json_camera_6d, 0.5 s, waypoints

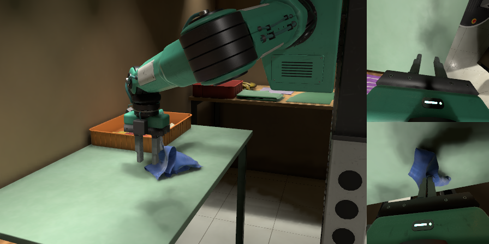R -80 85 1233, 29 95 13, 43 -25 87, 2. L -94 96 945, 0 97 26, 93 10 -36, 34. Base. Camera 489, -1 -97 -26
{"right": {"position": [-0.080, 0.085, 1.233], "rotation": [-0.854, 0.198, 0.482, 0.430, -0.254, 0.866], "gripper": 0.002}, "left": {"position": [-0.094, 0.096, 0.945], "rotation": [0.369, -0.240, 0.898, 0.929, 0.097, -0.356], "gripper": 0.034}, "base": [0.000, 0.000, 0.000]}

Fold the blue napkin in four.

{"right": {"position": [-0.134, 0.122, 1.265], "rotation": [-0.820, 0.293, 0.492, 0.429, -0.255, 0.867], "gripper": 0.003}, "left": {"position": [-0.094, 0.096, 0.945], "rotation": [0.369, -0.241, 0.898, 0.929, 0.097, -0.356], "gripper": 0.034}, "base": [0.000, 0.000, 0.000]}
